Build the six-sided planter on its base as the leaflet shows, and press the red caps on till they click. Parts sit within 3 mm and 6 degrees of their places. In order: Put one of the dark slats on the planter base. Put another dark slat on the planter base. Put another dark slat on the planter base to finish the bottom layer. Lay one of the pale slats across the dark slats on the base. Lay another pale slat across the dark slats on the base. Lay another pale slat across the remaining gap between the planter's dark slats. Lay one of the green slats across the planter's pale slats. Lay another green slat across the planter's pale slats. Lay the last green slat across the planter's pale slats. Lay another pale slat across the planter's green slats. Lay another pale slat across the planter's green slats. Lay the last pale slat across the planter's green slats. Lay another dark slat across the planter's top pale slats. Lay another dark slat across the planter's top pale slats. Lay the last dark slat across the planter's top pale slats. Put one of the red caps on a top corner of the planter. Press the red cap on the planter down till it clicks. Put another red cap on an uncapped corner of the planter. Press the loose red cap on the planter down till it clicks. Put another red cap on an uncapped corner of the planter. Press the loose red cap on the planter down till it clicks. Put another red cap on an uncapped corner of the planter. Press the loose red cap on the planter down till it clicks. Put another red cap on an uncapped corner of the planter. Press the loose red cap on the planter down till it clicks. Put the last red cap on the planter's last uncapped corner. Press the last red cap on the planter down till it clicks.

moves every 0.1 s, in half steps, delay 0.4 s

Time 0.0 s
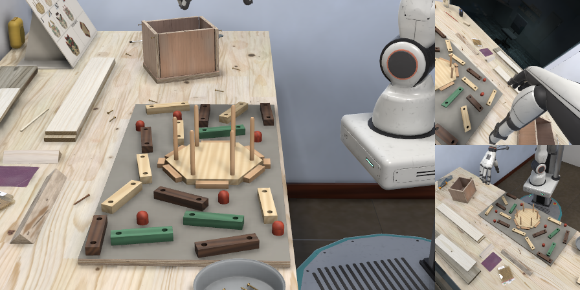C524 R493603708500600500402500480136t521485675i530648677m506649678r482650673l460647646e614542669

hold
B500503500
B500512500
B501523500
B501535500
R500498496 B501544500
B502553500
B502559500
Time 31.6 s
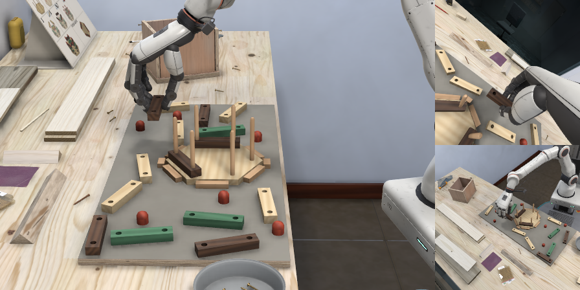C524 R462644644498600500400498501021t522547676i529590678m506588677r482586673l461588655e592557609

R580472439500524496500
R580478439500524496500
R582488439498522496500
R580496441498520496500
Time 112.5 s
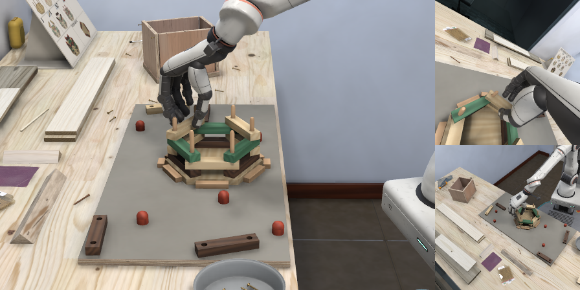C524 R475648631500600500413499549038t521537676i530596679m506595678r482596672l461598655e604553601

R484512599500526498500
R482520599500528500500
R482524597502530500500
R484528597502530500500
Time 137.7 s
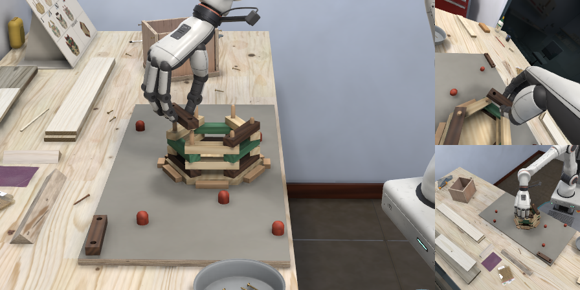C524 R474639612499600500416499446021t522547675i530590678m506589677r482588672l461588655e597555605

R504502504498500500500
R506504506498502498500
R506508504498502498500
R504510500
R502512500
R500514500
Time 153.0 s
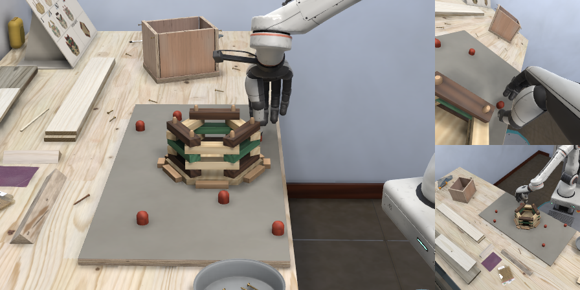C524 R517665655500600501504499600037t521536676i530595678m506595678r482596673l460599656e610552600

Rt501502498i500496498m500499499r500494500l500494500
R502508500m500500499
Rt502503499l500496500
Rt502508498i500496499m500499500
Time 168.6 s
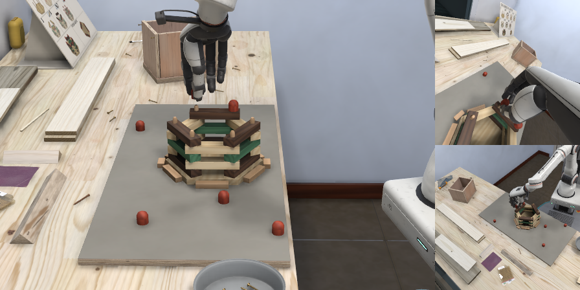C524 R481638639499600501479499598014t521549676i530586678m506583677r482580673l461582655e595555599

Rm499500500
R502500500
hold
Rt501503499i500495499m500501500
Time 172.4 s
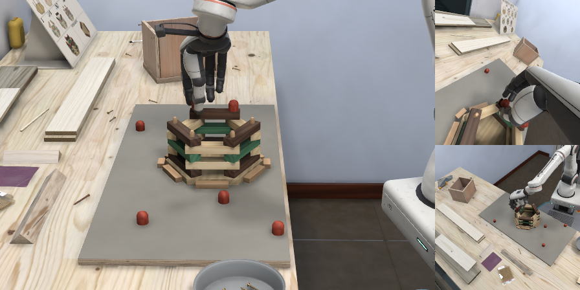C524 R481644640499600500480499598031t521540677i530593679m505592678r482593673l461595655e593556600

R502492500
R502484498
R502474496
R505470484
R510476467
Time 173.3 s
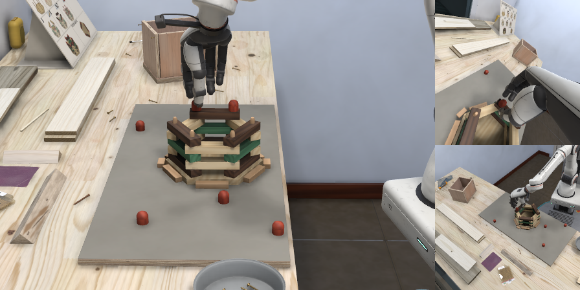C524 R482638636499600500480499598032t521540677i530593679m505593678r482594673l461597655e596555599

R502530498i499500500
hold
R506518498
R506502498
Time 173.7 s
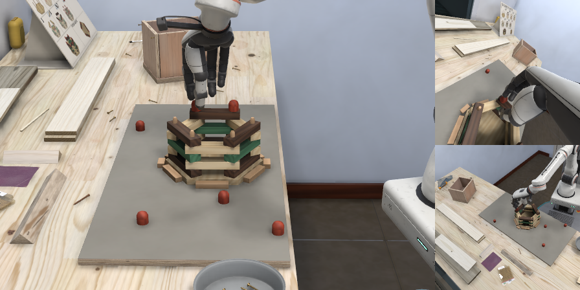C524 R482639634498600502480498598031t521540677i530592678m505593678r482594673l461597655e596555598

R503494508
R498496526496500498500i499500500
R496506534
R496522526
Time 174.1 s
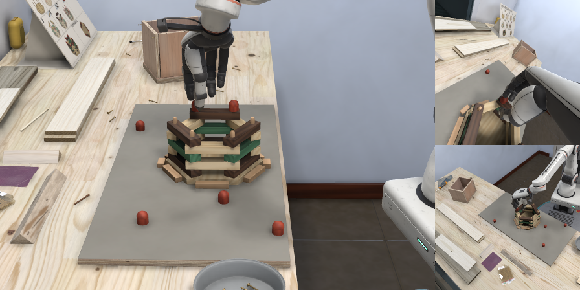C524 R482639634498600502480498598032t521540677i530593678m505593678r482594673l461597655e596555598

R499528514i501500500
R502522504
R502512500
hold
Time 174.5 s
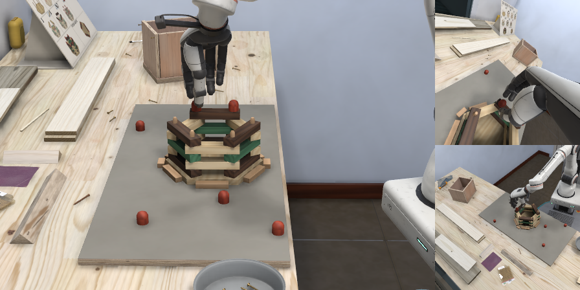C524 R481641639500600500480500598032t521540677i529593678m505593678r482594673l461597655e594555599

hold
hold
R502500500t501506500i500494500m500494500r500494500l500495500
Ri500489500m500489500l500490500
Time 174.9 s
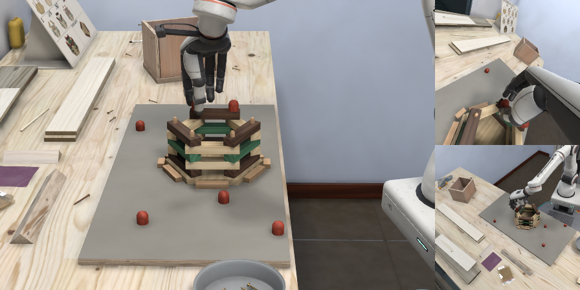C524 R481644640500600500480500598032t521540677i530593678m505593678r482594673l461597655e593556600

Rt500505500i500494500m500495500r500494500l500495500
Rt500505500i500495500m500495500r500494500l500495500
Rt500503499i500497499m500499500r500493500l500495500
Rt501508497i499494498m500497499r500493500l500493500
R502498500t501512496i499492497
R502496500t501511497i499493498
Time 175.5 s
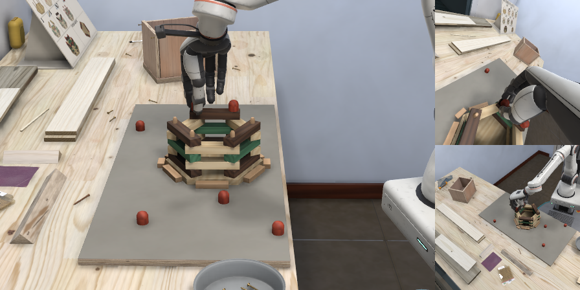C524 R481645640500600500480500598019t521545677i530585678m505585678r482587673l461589655e593556600

R502492500t501511497m500499499
R502488500i500492497
R502488500t501513496i500491497m500498499
Rt501514496i499490497
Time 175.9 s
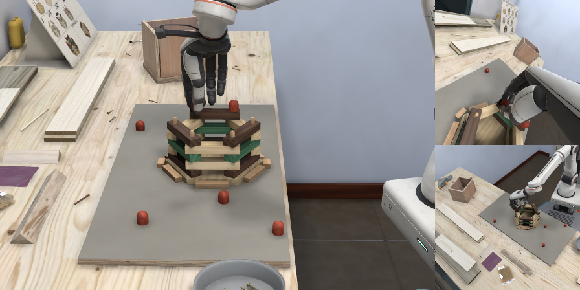C524 R481645640500600500480500598015t521547676i530584678m505582677r482579673l461582655e593556600

R500492502t501515495
Rt502516495i499489497m501497500r500499500l500499500
hold
Rt502515496i500490497m500498500l500499500
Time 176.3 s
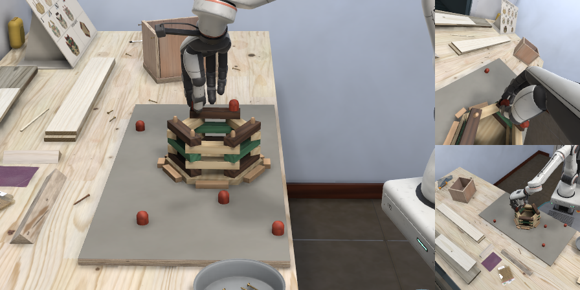C524 R481644640500600500480500598014t521547676i530584678m505582676r482579673l461582655e594556600

R502494502t501511497i500493498m500499499
R502500502t500504499i500498499
R502504500t500500499i499501500m500501500r500501500l500501500
R502504500t500499500i499502500m500502500r500502500l500502500
Rt500498500i500501500m500502500r500503500l500503500
Rt500498500i500502500m500503500r500503500l500504500
Rt500495500i500507500m500507501r500507500l500508500
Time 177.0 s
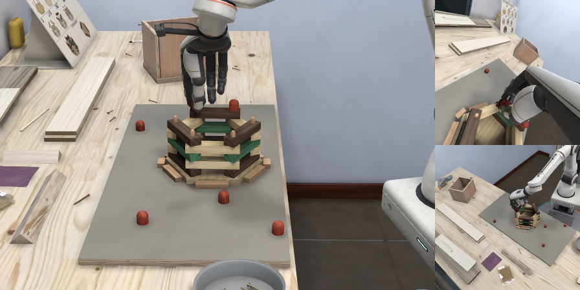C524 R481644640499600501480499598015t521546676i530584679m506581677r482578673l461581655e593556600

R502498500t500490500i500512499m500513500r501510499l500515500
R502494500t500493500i500509499m500511500r500510499l500514500
R502478500r500511500
R496462506
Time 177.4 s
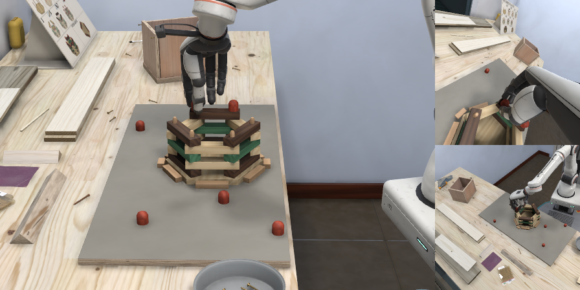C524 R481644640499600500480499598020t521544676i530587679m506585677r482582673l461585655e593556600

R472466528
R447484551
R434508564500498500500
R430524568
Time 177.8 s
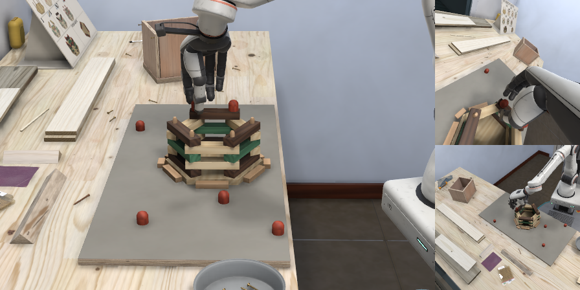C524 R481640640499600500480499598039t521536676i530597678m506597677r482597672l461600655e594555600

R430536568
R432544566502498502500
R436550564
R438552562502498502500
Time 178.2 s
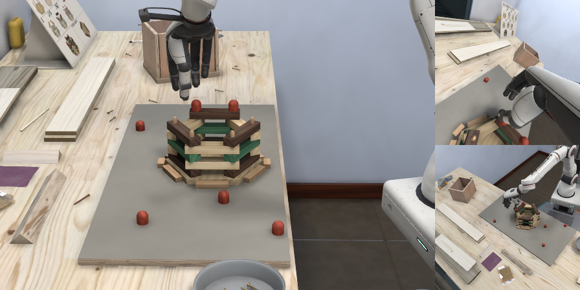C524 R469640651500600500479500598040t521536676i530597678m506597677r482598673l461600655e580562604

R447552551502498504500
R459550541
R472542526
R485532515
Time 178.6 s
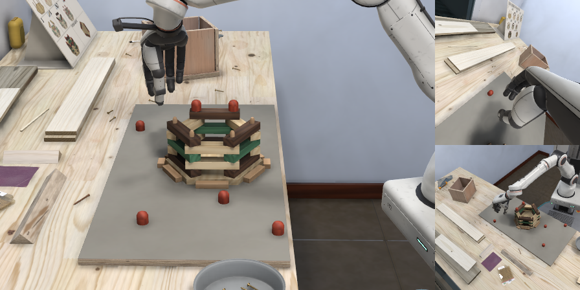C524 R454650665501600500478501598040t521536676i530597678m506597677r482598673l461600655e564574612

R496522506
R500512500
R500506498
R502502498
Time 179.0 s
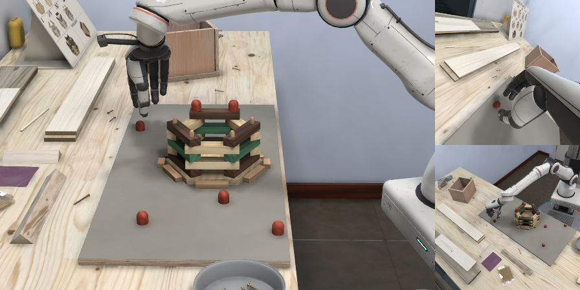C524 R445660673501600500477500597040t521536676i530597678m506597677r482598673l461600655e557582615

hold
hold
hold
R502518498t500505500i500496500m500496500r500495500l500494500
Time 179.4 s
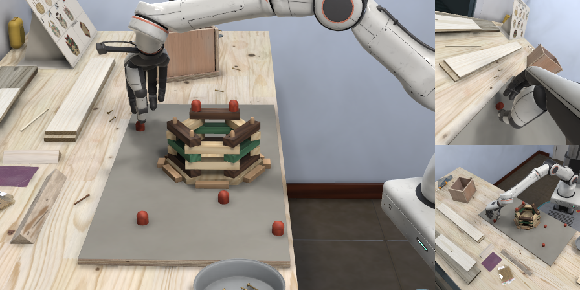C524 R445663673500600501477499597040t521536676i530597678m506597677r482598673l461600655e556582615

R502536496t500511500i500490500m500490500r500489500l500489500
R502538496t500511500i500489500m500489500r500488500l500488500
R502522498t500499500i500501500m500501500r500496500l500497500
R502510500t501503499i500499500m500501500r500497500l500497500
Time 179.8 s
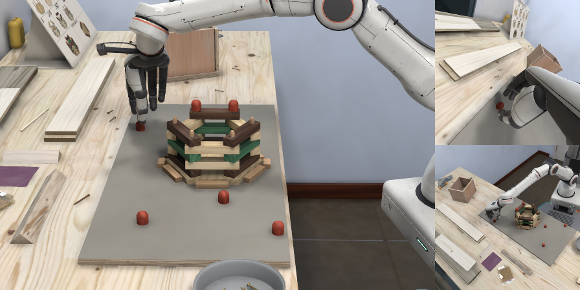C524 R445665673500600501477499597038t521537676i530596678m506596677r482597673l461599655e556582615

Rt501508498i500496499m500499500
R502502500t501513497i500492498m500495499l500498500
Rt501509498r500498500l500499500
hold
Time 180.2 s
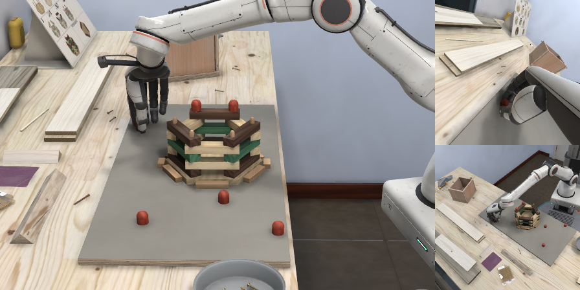C524 R445671673499600501477499597023t521545676i530590678m506590677r482586673l461588655e555584615

Ri499494499
Rm500499500l500499500
R502498498
R502482498t502507498i500493498m500499500r500499500l500499500
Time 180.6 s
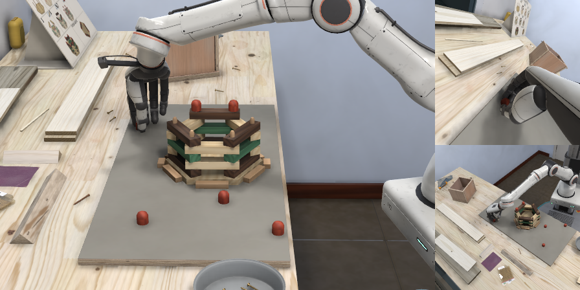C524 R445671673499600501477499597015t521550675i530588677m506586677r482584673l461587655e555584616

R504464494
R514444475500502500500
R525436450500506500500t501503500i500496499m500500501
R532436432500508500500t501501500m500501501
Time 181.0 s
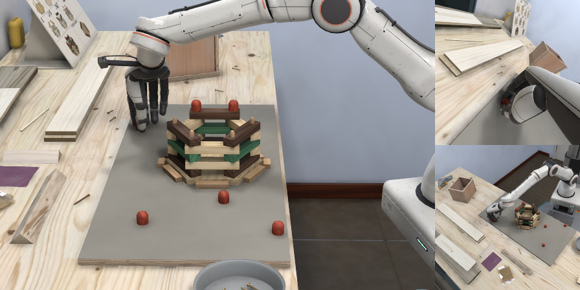C524 R445670673500600501477499597015t521550675i530588678m506585677r482583673l461586655e556583615

R537442426500510498500t501503499
R541446420498510498500t502506499i499495499m500500499
R541450418498510498500t502507498m500499499
R541452418500510498500t502508498i499494499
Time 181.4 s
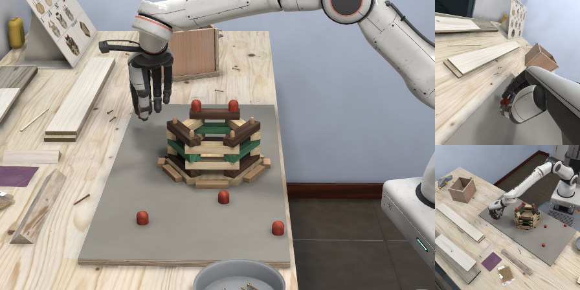C524 R449657664499600501481499598016t521549676i530587678m506585677r482583673l461586655e561576610

R539454416500508496500t502509497i500493498m500499500
R541458416498508496500t502508498
R541462420498508498500t502509498i500492498m500498500r500499500l500498500
R537468424498508498500
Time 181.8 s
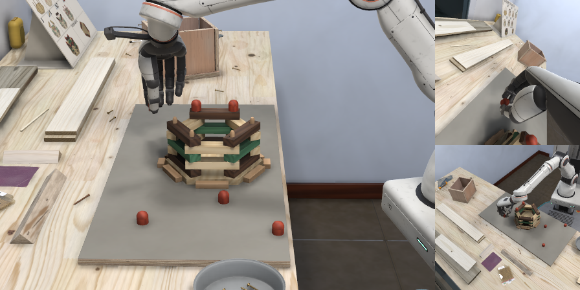C524 R459645644498600501490498599015t521550676i530588678m506585677r482583673l461586655e570568603

R532476436498506498500i499491498r500498500
R525492452498504498500
R518500469498502498500
R509508485
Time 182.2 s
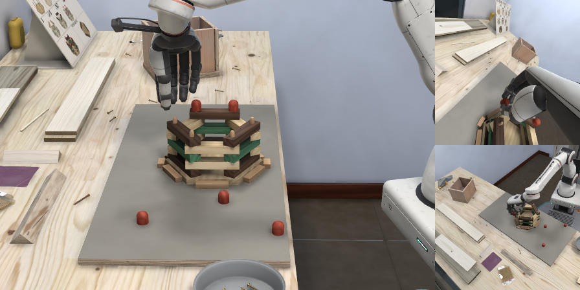C524 R466638629498600501495499600014t521550676i530587678m506584677r482582673l461584655e577563597

R504508496t502507498i499493498m500499500l500499500
R502506500t502505499i499494498
R502504500m500500501
R502502500t501503499i500495498
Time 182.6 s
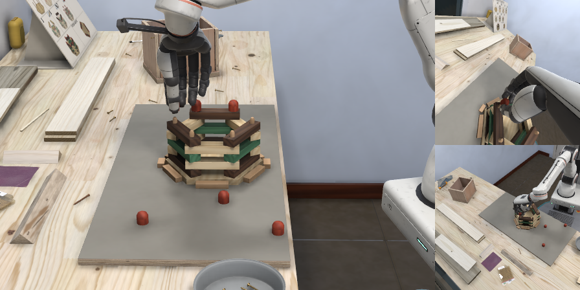C524 R470638621499600501497499600014t521550676i530587679m506584677r482580673l461584655e580562595

R502502500t501503499i500496499m500501500
hold
Ri500497499
Rt501504499
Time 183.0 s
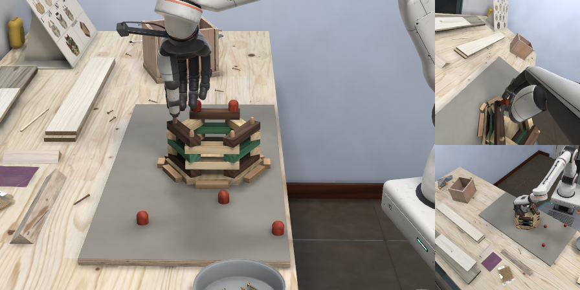C524 R470639621499600500497500600015t522549676i530587678m506584678r482580673l461583655e579562595

hold
Rt501505499i500496499
Rm500499500
hold
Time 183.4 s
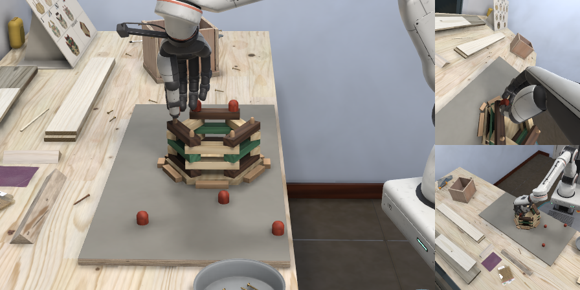C524 R470639621499600500497500600015t522548676i530587678m506584677r482580673l461583655e579562595

R502500502
R502502502500502500500
R502504500
R502506500i499496499
R502510500t501504499
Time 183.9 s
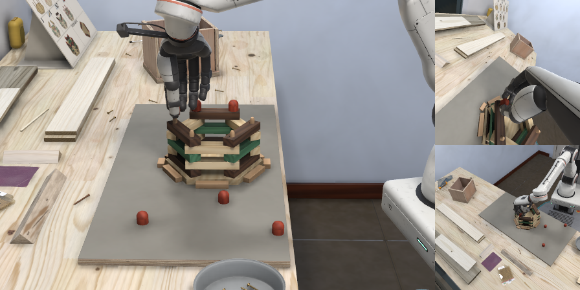C524 R470639621499600500497500600015t522549676i530587678m506583677r482580673l461583655e579562595

R502512500
R502510500
R502506500
R502504502
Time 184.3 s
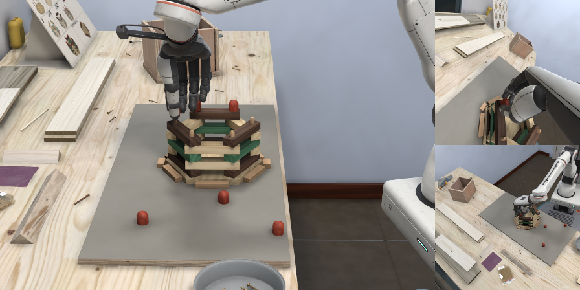C524 R470641621500600500498500600015t522549676i530587678m506583677r482580673l461583655e579562595

hold
hold
R502498500
hold
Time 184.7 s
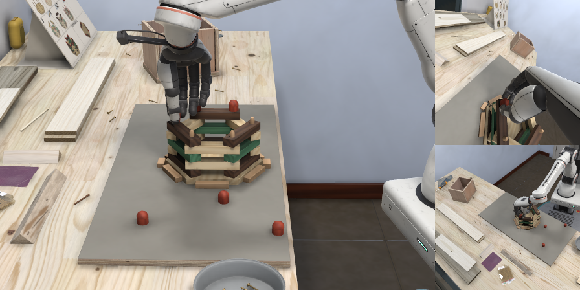C524 R470643621500600500498500600015t522549676i530587678m506583677r482580673l461583655e578562595

hold
Rt500502500i500498500
Rt501500500i500499500
Rt500499500i500501500m500501500r500501500l500501500
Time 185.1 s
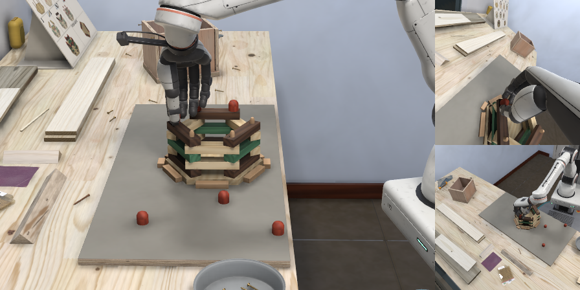C524 R470644621500600500498500600015t522549676i530587678m506583677r482580673l461583655e578562595

Rt500498500i500502500m500502500r500502500l500502500
Rt500498500i500503500m500503500r500503500l500503500
Rt500497500i500503500m500504500r500504500l500504500
Rt500494500i500505500m500507501r500511500l500510500
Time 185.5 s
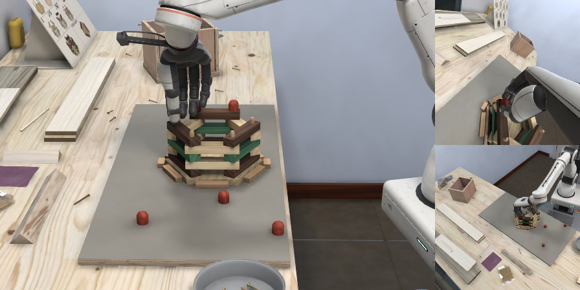C524 R470644621500600500498500600017t522547677i530588679m506583677r482581673l461583655e578562595

Ri500503500r500510500l500511500
Rt500496500m500504500
hold
hold
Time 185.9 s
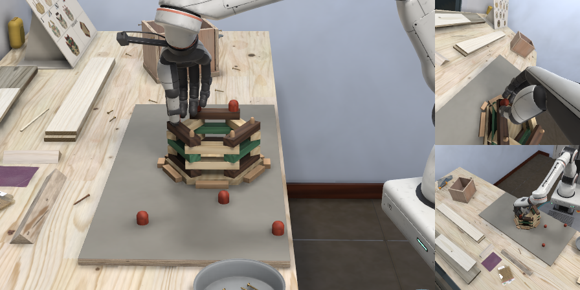C524 R470644621500600500498500600025t522544677i530592679m506589678r482587673l461589655e578562595

Ri500500499
R502496500
R502494500
R500484500
R500472498
R501470486
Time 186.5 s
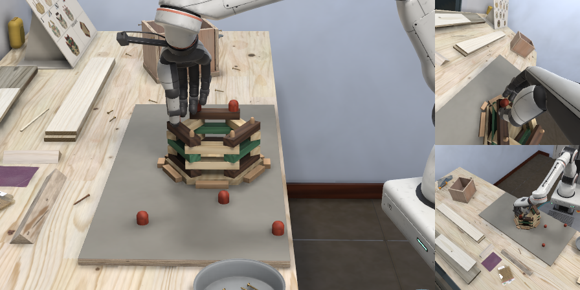C524 R470644621500600500498500600032t521540677i530593678m506593678r482594673l461597655e578562595

R502478466
R502492466
R501510484
R502522498
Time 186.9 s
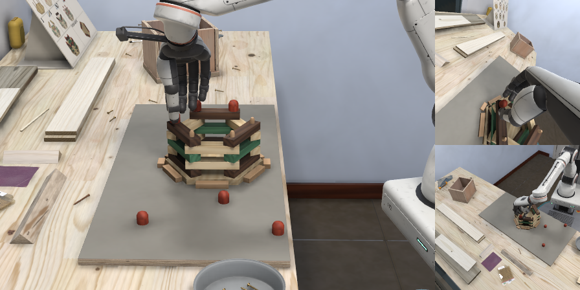C524 R470639621499600500498500600032t521540677i530593678m506593678r482594673l461597655e579562594

R504526500
R504528498i500501501
R504528498i500502502
R504518498
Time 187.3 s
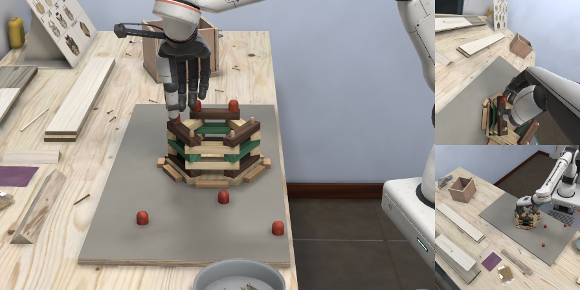C524 R470639616499600501498499600032t521540677i530593677m506593678r482594673l461597655e578562593

R504502498i501504502
R503496508i501504502
R502496526
R502506534
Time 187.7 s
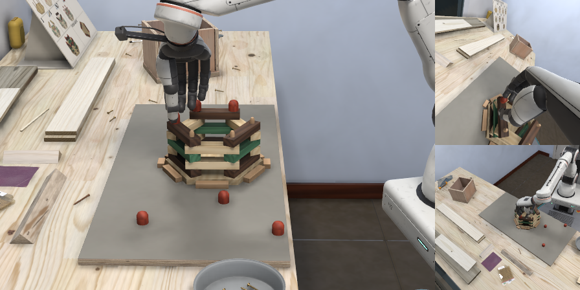C524 R470639616498600503498497600030t521540677i529590677m506593678r482594673l461597655e579562593

R502522526i500499499
R501528514
R502520504
R504510502
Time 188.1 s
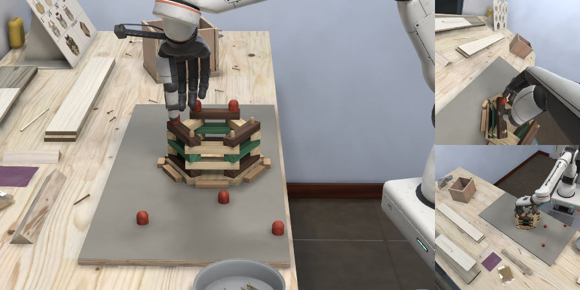C524 R470639620500600500498500600033t521540677i530595679m506593678r482594673l461597655e578562594

R502504500
hold
hold
hold
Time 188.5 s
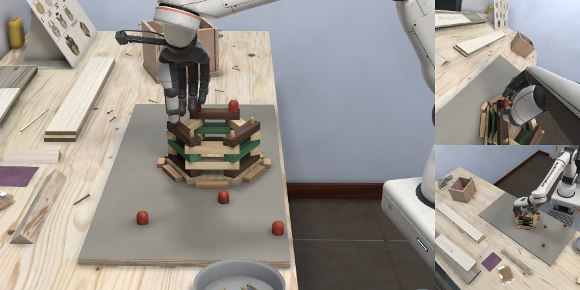C524 R470644622500600500498500600032t521540677i530593678m506593678r482594673l461597655e578562595

Rt500506500i499494500m500495500r500494500l500494500
R502500502t500511500i499489500m500490500r500490500l500489500
Rt500505499i500497499m500499500r500495500l500494500
R502498500t501512497i500494498m500497499r500495500l501495500
Rt501517494i500492497m500497498r500496500l500497500
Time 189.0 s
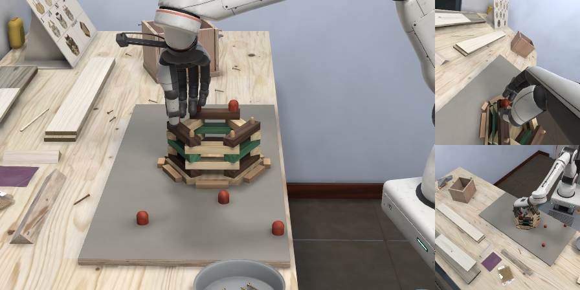C524 R470644622500600500498500600029t522541677i530592678m506592678r482592673l460595655e578563595

Rt501518495i499491498m500495499l500497500
Rm500497499
Ri499491497
R502492504i500490497
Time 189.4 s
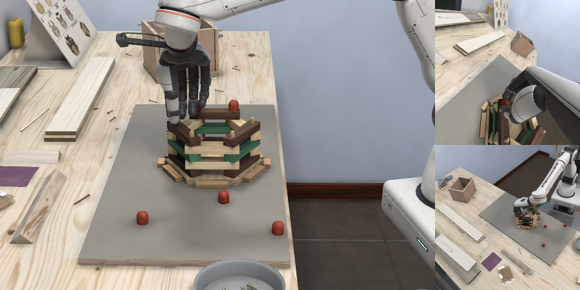C524 R470644621500600500498500600015t522549676i530586677m506585677r482583673l461586655e578563595

R502488504
R502488502
Rt502516495i499489497m500497500r500499500l500498500
hold
hold
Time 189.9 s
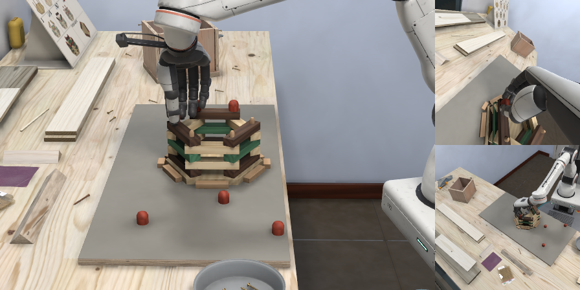C524 R470644621500600500498500600014t521550676i530586678m506584676r482582673l461585655e578563595

hold
R502500502t501512497i500492498r500499500
R502504502t500504499i500497499m500499499r500499500
R502504502t500500499i500501500m500501500r500501500l500501500
Rt500500499i500502500m500502500r500502500l500502500
Rt500499500i500503500m500503501r500503500l500503500
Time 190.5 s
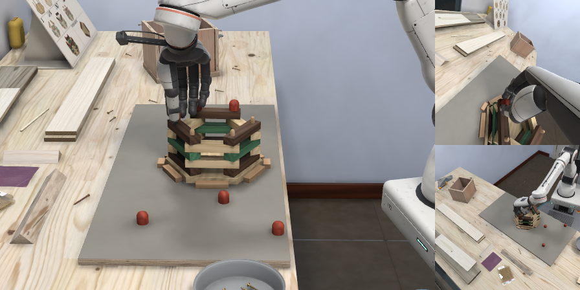C524 R470643622500600500498500600013t521550676i530586678m505583677r482581673l461583655e578562595

Rt500499500i500503500m500503500r500504500l500503500
R502498500t500495500i500506500m500507500r500508500l500507500
R502494500t500489500i500509500m500511500r500511500l501511500
R502476498i500507500r500512500l501511500
